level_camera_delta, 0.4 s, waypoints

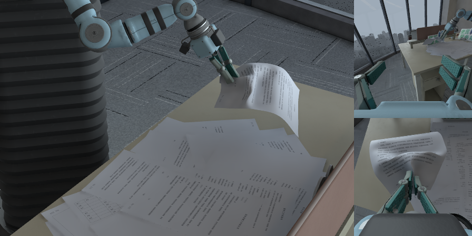R 155 742 1452, 55 83 -8, -36 15 -92, 3. L 40 683 2117, 63 7 -78, -78 11 -62, 120. Camera 1685, 1 52 86, 100 -2 0

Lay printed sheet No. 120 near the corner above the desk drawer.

R561487639493479485503 L500500500500500500500
